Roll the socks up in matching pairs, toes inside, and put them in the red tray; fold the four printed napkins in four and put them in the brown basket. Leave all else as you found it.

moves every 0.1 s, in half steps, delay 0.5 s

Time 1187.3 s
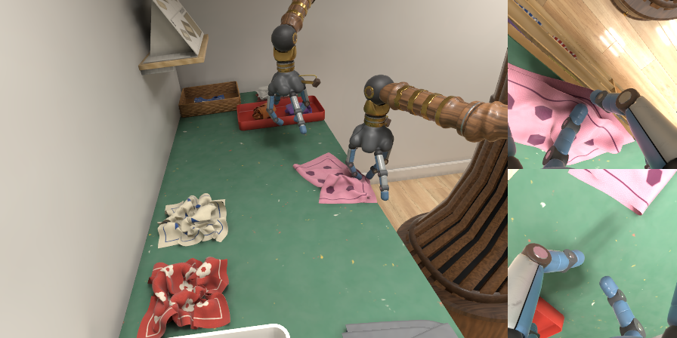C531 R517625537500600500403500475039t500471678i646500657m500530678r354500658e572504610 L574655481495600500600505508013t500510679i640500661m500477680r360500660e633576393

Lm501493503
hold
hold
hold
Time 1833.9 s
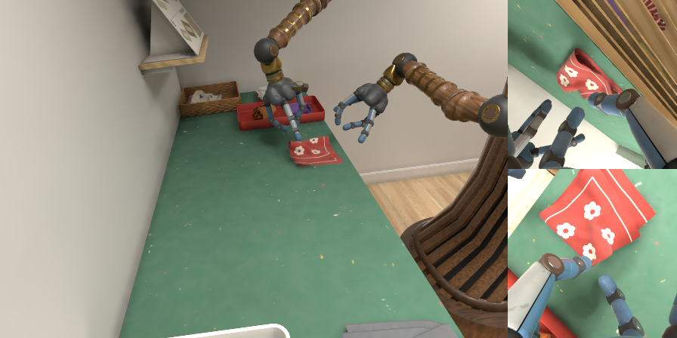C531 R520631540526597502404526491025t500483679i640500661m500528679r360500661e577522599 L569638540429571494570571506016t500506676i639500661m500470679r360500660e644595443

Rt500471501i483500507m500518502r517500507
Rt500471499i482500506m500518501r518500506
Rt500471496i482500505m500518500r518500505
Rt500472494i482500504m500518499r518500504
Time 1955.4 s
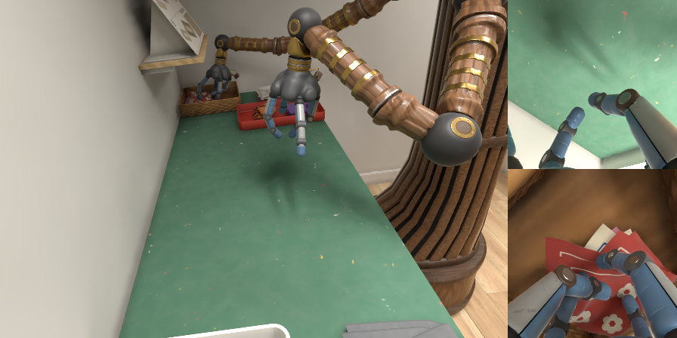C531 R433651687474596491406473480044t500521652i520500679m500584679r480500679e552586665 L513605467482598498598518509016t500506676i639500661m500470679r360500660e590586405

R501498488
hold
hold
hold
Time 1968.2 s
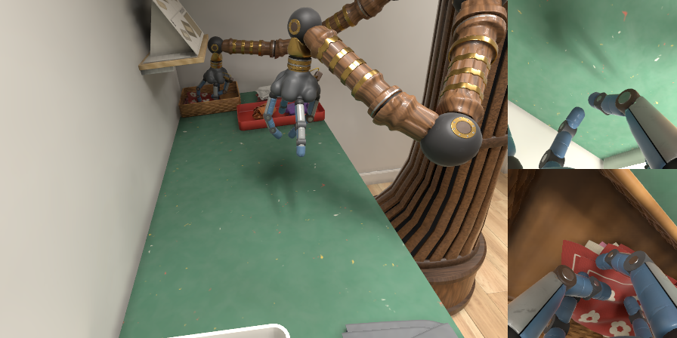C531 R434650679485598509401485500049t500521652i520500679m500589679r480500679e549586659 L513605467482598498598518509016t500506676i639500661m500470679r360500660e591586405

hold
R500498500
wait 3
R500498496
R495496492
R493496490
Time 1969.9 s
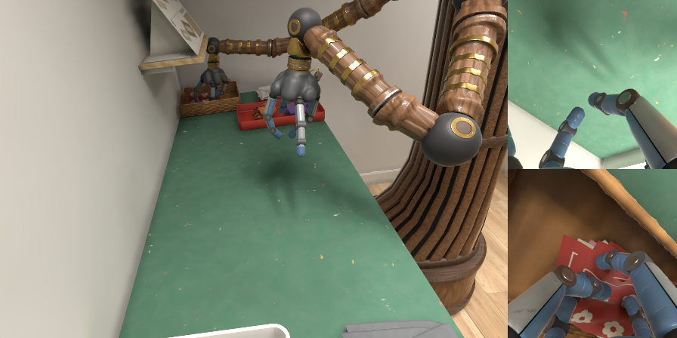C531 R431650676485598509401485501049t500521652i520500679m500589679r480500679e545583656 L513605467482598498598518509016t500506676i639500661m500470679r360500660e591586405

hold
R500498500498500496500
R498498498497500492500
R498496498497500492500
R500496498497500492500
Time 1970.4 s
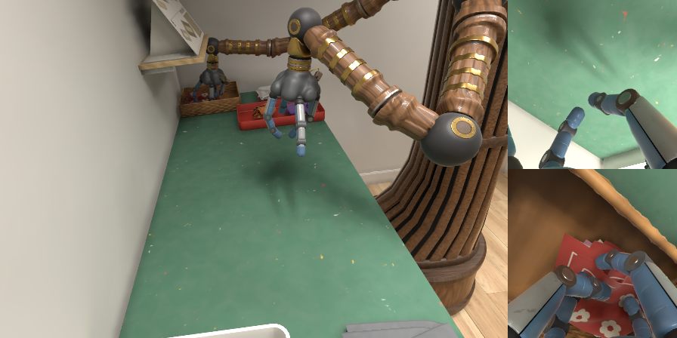C531 R430650675484598509401484502049t500521652i520500679m500589679r480500679e545583656 L513605467482598498598518509016t500506676i639500661m500470679r360500660e591586405

R500496500499500492500
R500496498499500492500
hold
hold
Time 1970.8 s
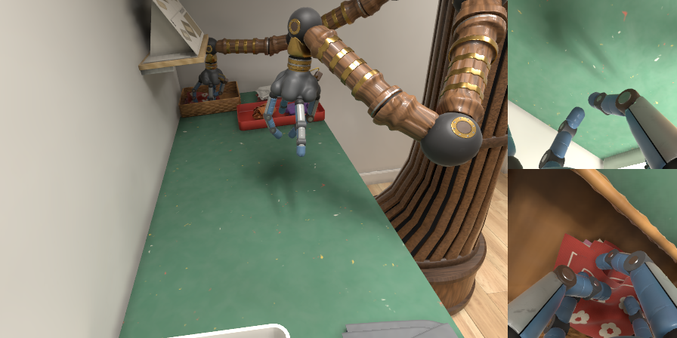C531 R429650675489599507401489502049t500521652i520500679m500589679r480500679e541578654 L513605467482598498598518509016t500506676i639500661m500470679r360500660e591586405

hold
hold
hold
hold
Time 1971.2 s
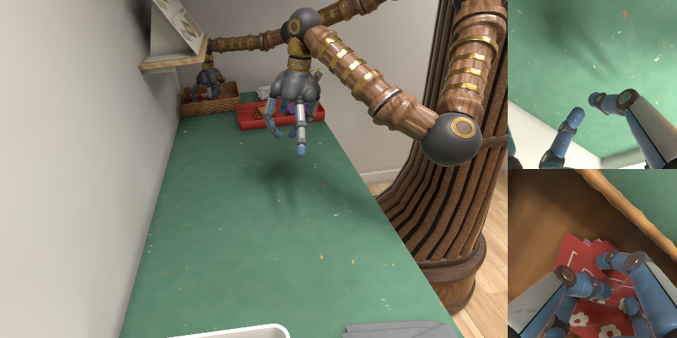C531 R429650675494600506400494502049t500521652i520500679m500589679r480500679e535570650 L513605467482598498598518509016t500506676i639500661m500470679r360500660e591586405

R506498498
hold
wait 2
Rm500505501
hold
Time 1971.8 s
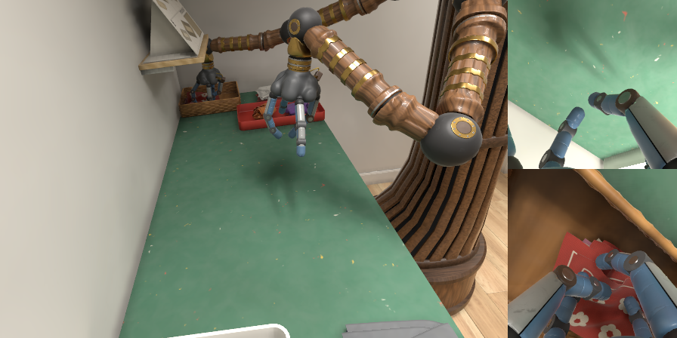C531 R429650675494600506400494502049t500521652i520500679m500589679r480500679e536571650 L513605467482598498598518509016t500506676i639500661m500470679r360500660e591586405

Rm500505501
Rm500506500
Rm500507500
Rm500507499
Rm501507499
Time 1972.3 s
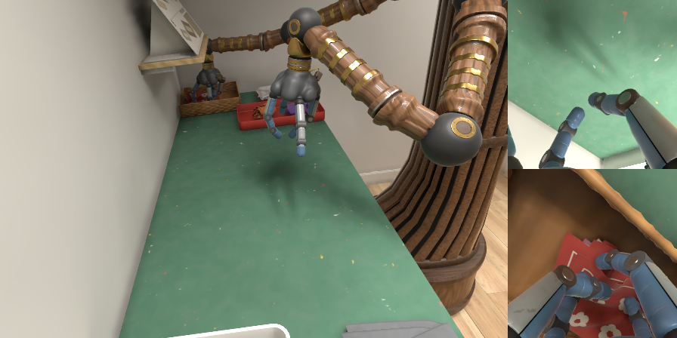C531 R429650675494600507400494502052t500521652i520500679m500592679r480500679e536571650 L513605467482598498598518509016t500506676i639500661m500470679r360500660e591586405

Rm501507499
hold
Rm500506499
Rm500506499
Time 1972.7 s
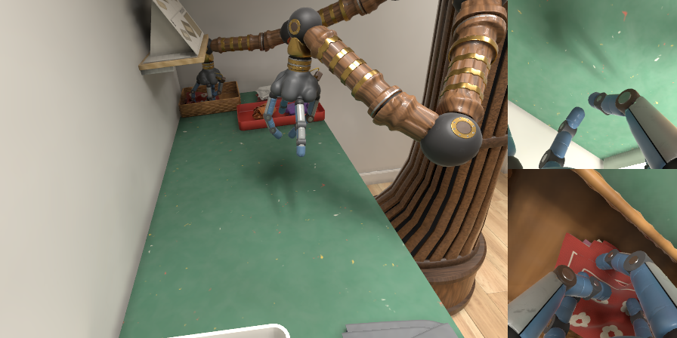C531 R429650675494600507400494502059t500521652i520500679m499599680r480500679e536571650 L513605467482598498598518509016t500506676i639500661m500470679r360500660e591586405

Rm500506499
Rm500505499
Rt500500499
hold
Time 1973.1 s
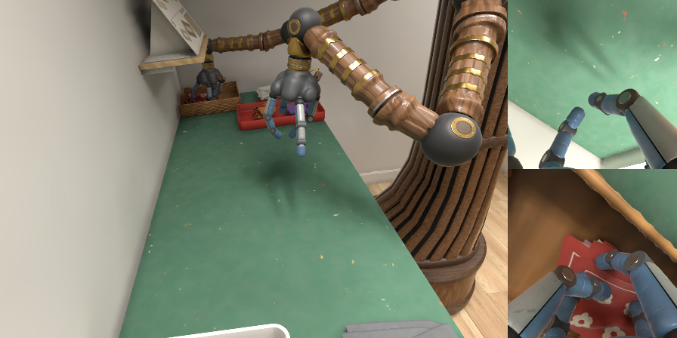C531 R429650675494600507400494502065t500521652i520500679m500605679r480500679e536571650 L513605467482598498598518509016t500506676i639500661m500470679r360500660e591586405

hold
Rt500501499
Rt500501496
Rt500501497
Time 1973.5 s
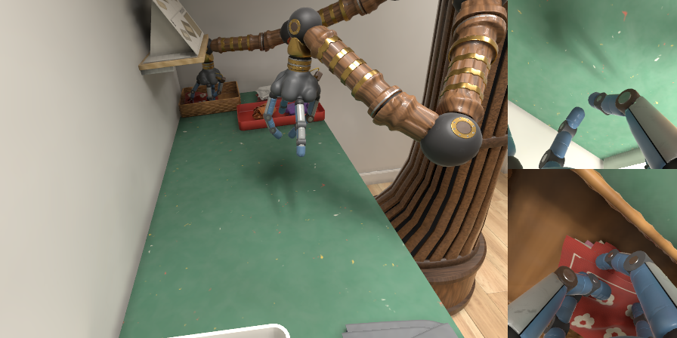C531 R429650675494600506400494502071t500520652i520500679m500611678r480500679e536571650 L513605467482598498598518509016t500506676i639500661m500470679r360500660e591586405

Rt500501497
hold
Rt500500499
R506498500500500502500
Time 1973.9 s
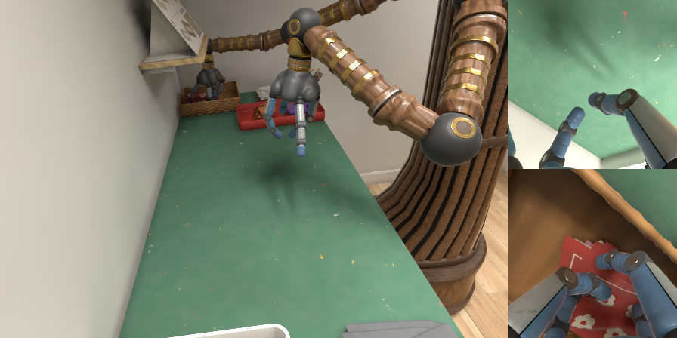C531 R429650675494600506400494502071t500521649i520500679m500612678r480500679e536571650 L513605467482598498598518509016t500506676i639500661m500470679r360500660e591586405

R506498498500500506500
R506498498500500506500t500500501
R504498500500500506500t500500502
R500496498
R498498494502500502500t500499502
R493498492t500499503
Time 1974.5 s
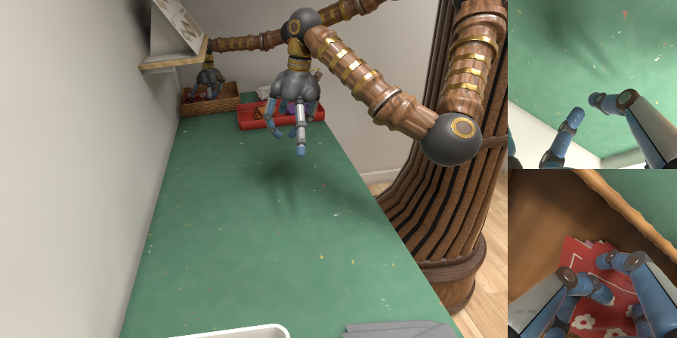C531 R429650675493600507400493502071t500522647i520500679m500612678r480500679e538574652 L513605467482598498598518509016t500506676i639500661m500470679r360500660e591586405

R494498494
R494496494t500499502
R494496494
hold
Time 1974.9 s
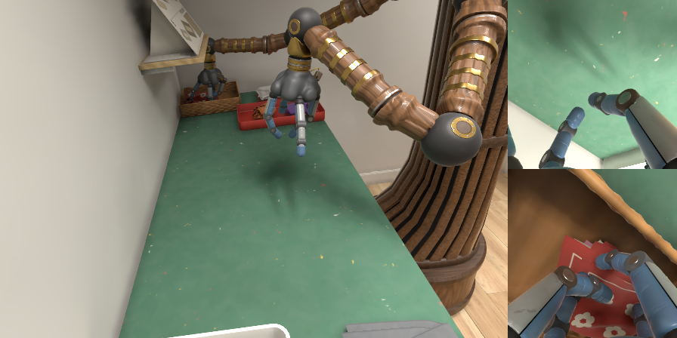C531 R429650675489599507401489502071t500522649i520500679m500612678r480500679e540577653 L513605467482598498598518509016t500506676i639500661m500470679r360500660e591586405

Rt500501498
R504498498t500501497
hold
hold
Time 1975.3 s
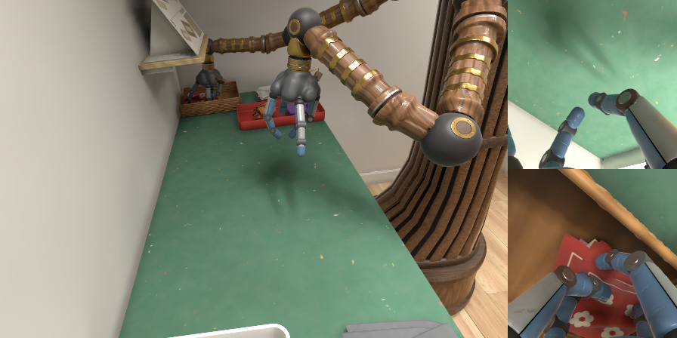C531 R426650673489599508401489502072t500520652i520500679m500612678r480500679e537573651 L513605467482598498598518509016t500506676i639500661m500470679r360500660e591586405

R504498500500500504500t500500501
R506498500503500510500
R506498502503498514500t500499502
R506498500501498514500t500499502
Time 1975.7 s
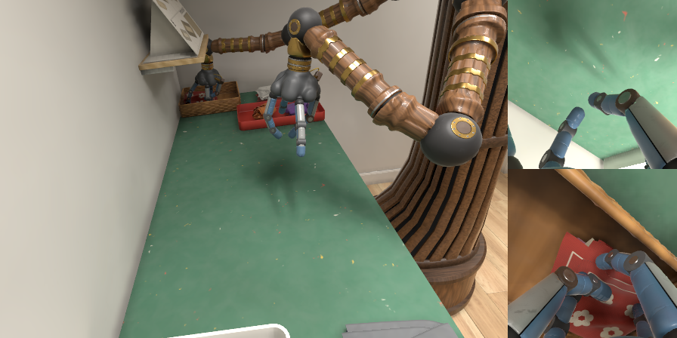C531 R426650673489599508401489502072t500521650i520500679m500612678r480500679e537573650 L513605467482598498598518509016t500506676i639500661m500470679r360500660e591586405

R506500500501500514500
R506500500501500512500
R504498502499500508500t500501498
R502498500494500504500t500501497
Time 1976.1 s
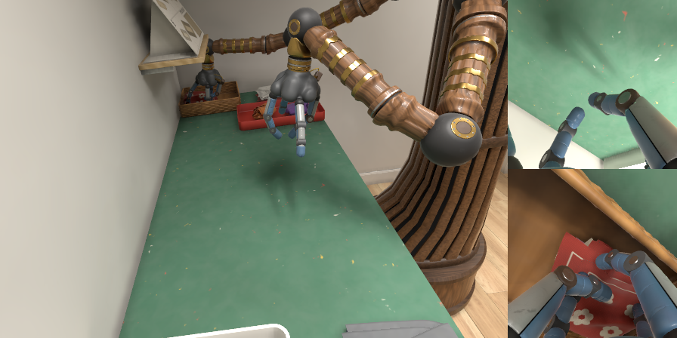C531 R426650673485598509401484502072t500521650i520500679m500612678r480500679e542581653 L513605467482598498598518509016t500506676i639500661m500470679r360500660e591586405

R504500500492502501500
R504500502492502501500
R504498500494508500500
R506498500496514500500t500500501
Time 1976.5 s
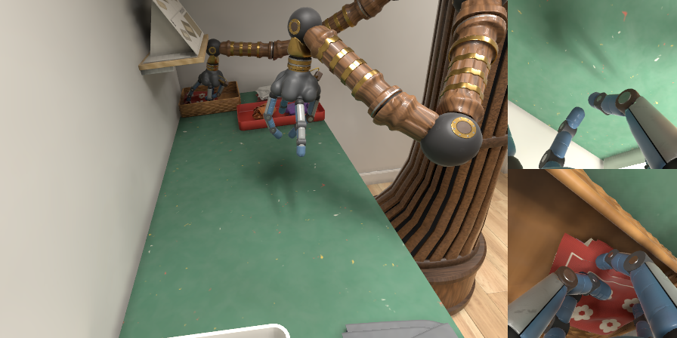C531 R426650673475596510403475501073t500520652i520500679m500612678r480500679e548588656 L513605467482598498598518509016t500506676i639500661m500470679r360500660e591586405

R504498498500518500500t500500502
R504498498500518500500t500499503
R506498498500518500500
R506498498500518500500
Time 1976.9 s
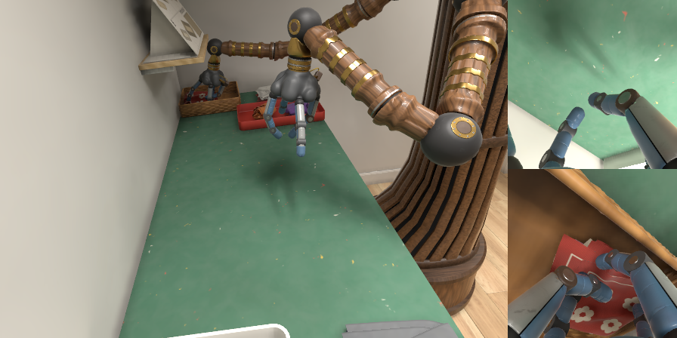C531 R426650673474597505403474504072t500521649i520500679m500612678r480500679e548588656 L513605467482598498598518509016t500506676i639500661m500470679r360500660e591586405

R506498498500518500500t500501499
R506498498500518500500t500501498e494494496
R504498498500518500500
R504496500500518500500t500499500
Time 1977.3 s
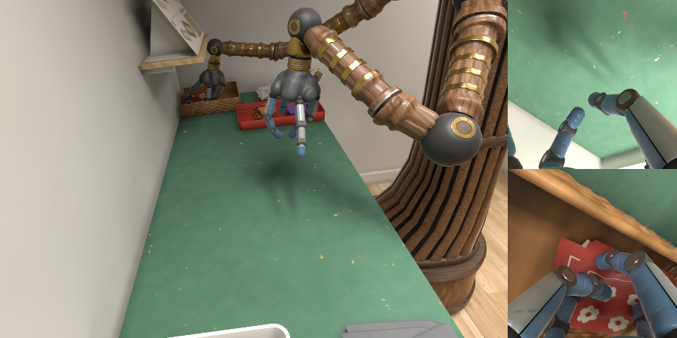C531 R427650673475597507405474517072t500521652i520500679m500612678r480500679e548589655 L513605467482598498598518509016t500506676i639500661m500470679r360500660e591586405

R504498498500512500500t500500499
Rt500501497
hold
Rt500501497
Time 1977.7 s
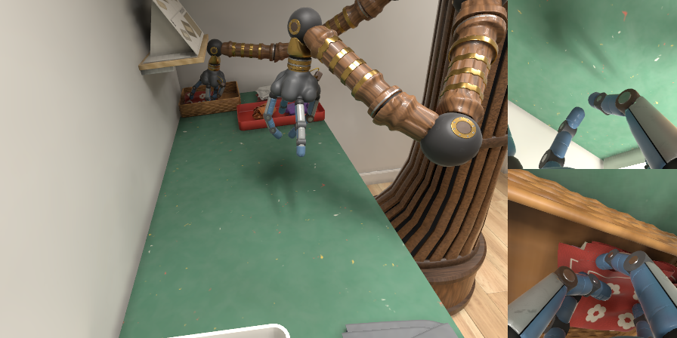C531 R428650673477597511408474530072t500521651i520500679m500612678r480500679e548589655 L513605467482598498598518509016t500506676i639500661m500470679r360500660e591586405

hold
hold
hold
R500498502
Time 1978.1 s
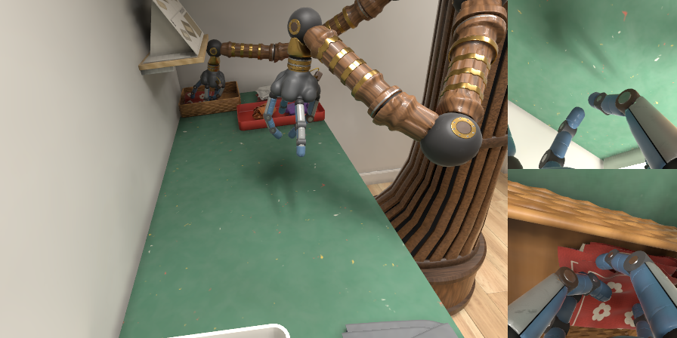C531 R428650673477597512411474537071t500522648i520500679m500612678r480500679e548589654 L513605467482598498598518509016t500506676i639500661m500470679r360500660e591586405

Rt500500501
hold
Rt500499502
Rt500499502
Rt500499503r507500499
Rt500499503
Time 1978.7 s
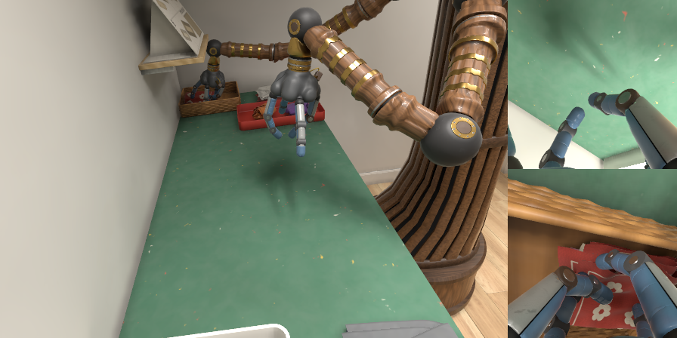C531 R428650673477597512411474537071t500522647i520500679m500612678r480500679e548589654 L513605467482598498598518509016t500506676i639500661m500470679r360500660e591586405

Rr507500499
Rr506500499
Rr504500500
hold
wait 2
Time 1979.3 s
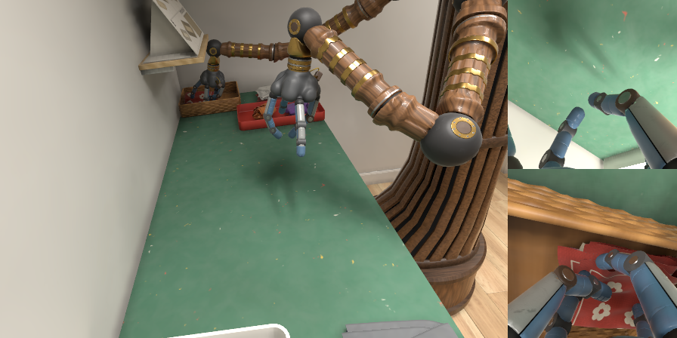C531 R428650673477597512411474537072t500521651i520500679m500612678r486500679e548589654 L513605467482598498598518509016t500506676i639500661m500470679r360500660e591586405

hold
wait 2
R504492500500498500500
R504486498500496500500
R504484498500496500500
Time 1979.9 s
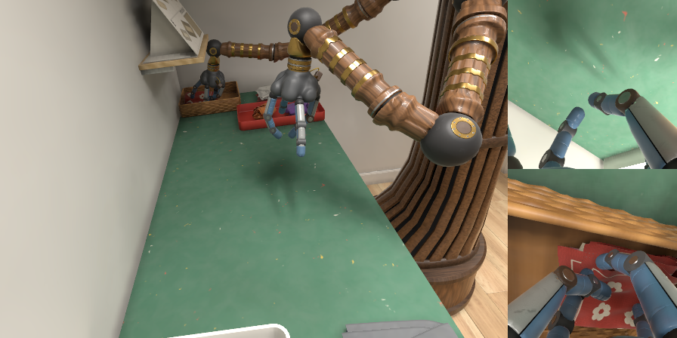C531 R428650673477597512411474537072t500521652i520500679m500612678r490500679e548589654 L513605467482598498598518509016t500506676i639500661m500470679r360500660e591586405

R504486498500494500500
R504486498
R504486498500496500500
R504486500500496500500
R504486500500496500500
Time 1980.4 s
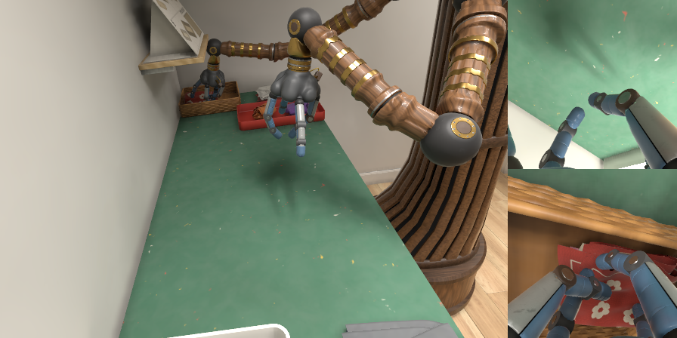C531 R428649673477597512410474535072t500521652i520500679m500612678r490500679e548589655 L513605467482598498598518509016t500506676i639500661m500470679r360500660e591586405

hold
hold
hold
R502484504498494502500t500467520i571500507m500454501r437500511
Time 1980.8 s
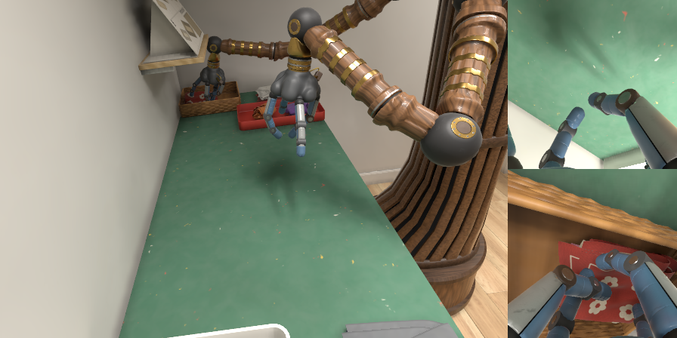C531 R428646672477597511409474532072t500521652i520500679m500612678r490500679e549589655 L513605467482598498598518509016t500506676i639500661m500470679r360500660e591586405

R505472508496488502500t500428528i624500480m500460501r376500488
R505468512494488500500t500411522m500475499r377500475
R503470508494488500500t500435507i568498468m500501498r421500468
R502468504494486502500t500467499i534498476r471500481
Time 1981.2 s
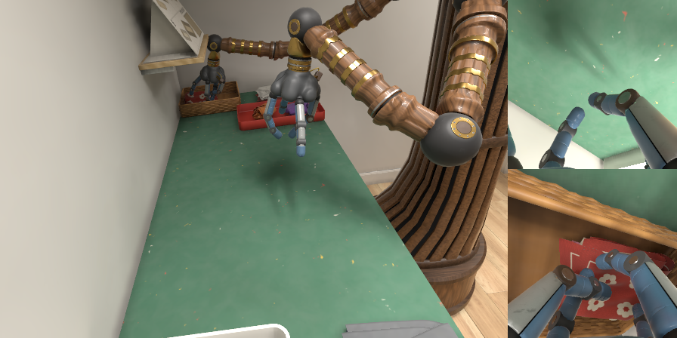C531 R428645672477597511408475531072t500521652i520500679m500612678r490500679e549589656 L513605467482598498598518509016t500506676i639500661m500470679r360500660e591586405

R502466506494486502500i515499488r489500492
R505460516498484500500t500496500i504500497
R508454524500478500500t500498500i498500502
R508450526502476500500i497500503
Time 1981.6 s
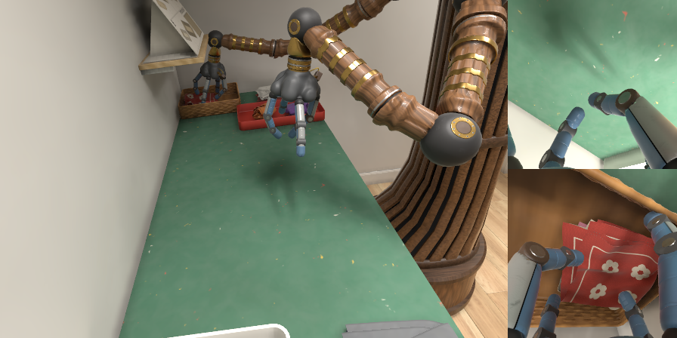C531 R429640675475597506407475525115t500441680i626502672m500575679r373500671e549587659 L513605468482598498598518509016t500506676i639500661m500470679r360500660e590586405

R508450524504476500500i498500502
R508450524504476500500
R507456522502478500500
R505470514500488500500e493472512
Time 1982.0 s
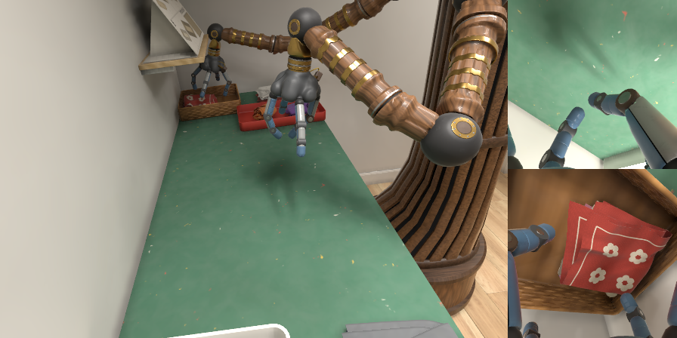C531 R429632677474597501404474513139t500421679i649500655m500579679r354500658e549584662 L513605467482598498598518509016t500506676i639500661m500470679r360500660e591586405

Re494484506
R502498500500500500500
hold
hold
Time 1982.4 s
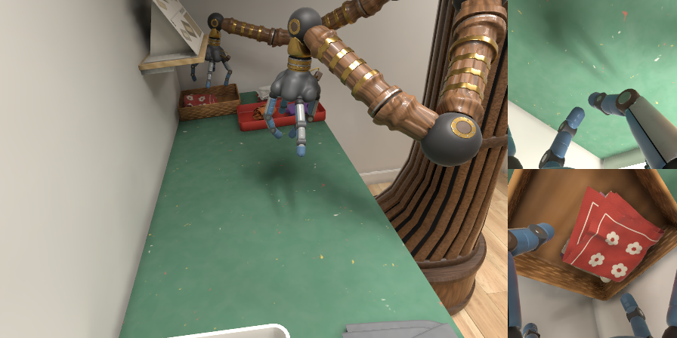C531 R430622682474597499404474494140t500420679i646500657m500580678r354500657e549579667 L513605467482598498598518509016t500506676i639500661m500470679r360500660e591586405

Rt500515500i505500495r497500497
Rt500520502i497500502r507500506
Rt500509505i485500512r515500512
Rt500513503i485500512r515500512
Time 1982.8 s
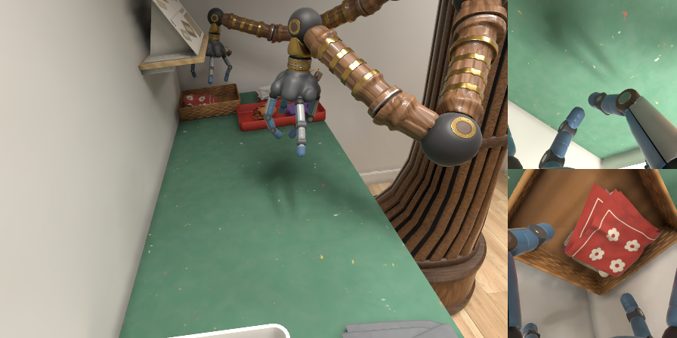C531 R430620683474597497404474491140t500420679i646500657m500580678r354500657e549577668 L513605467482598498598518509016t500506676i639500661m500470679r360500660e590586405

Rt500518500i485500511r516500511
Rt500522498i484500510r512500507
Rt500520498i483500509r509500505
Rt500519497i483500509r508500504
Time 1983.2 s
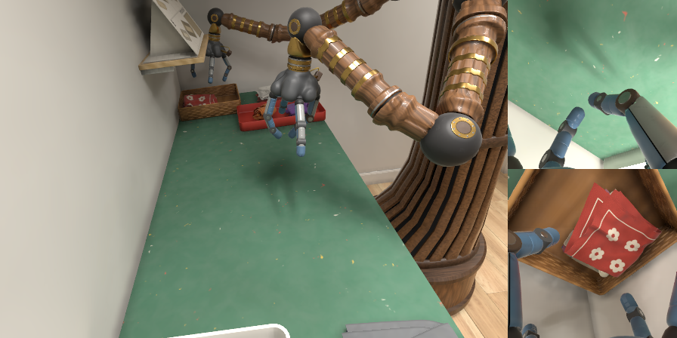C531 R430620683474597497404474491124t500436680i644500659m500580678r356500659e549577668 L513605467482598498598518509016t500506676i639500661m500470679r360500660e590586405

Rt500519496i485500506r507500503
Rt500519495i488500505r506500503
Rt500519494i491500503r506500502
Rt500519493i493500502r505500501
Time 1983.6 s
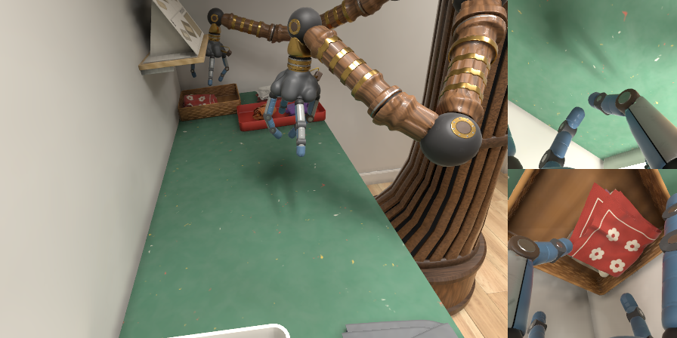C531 R430620683474597497404474491104t500456681i621500676m500580678r375500673e549577668 L513605467482598498598518509016t500506676i639500661m500470679r360500660e590586405

Rt500519492i496500501
R502500496t500518490i496500501r501500500
R499504492498500500500t500518489i496500501
R499508490t500518487
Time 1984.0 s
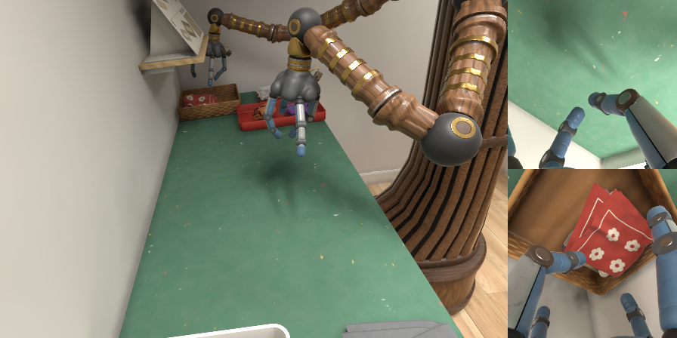C531 R430620683474597497404474491080t500480676i603500684m500580678r383500676e549577668 L513605467482598498598518509016t500506676i639500661m500470679r360500660e590586405

R499508492498500500500t500512491i497500500
R499508492496500500500i497500500
R497506490i497500500
R497506490498500502500t500501498i495500500
